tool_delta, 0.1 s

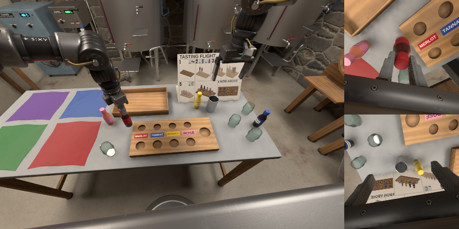R 235 311 464, 0 100 0, -99 0 -12, 110. L -234 449 391, 0 100 0, 70 0 -71, 26. Base. Camera 617, 0 77 63, 100 0 0

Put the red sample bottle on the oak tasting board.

R500500500 L506505499500500482492
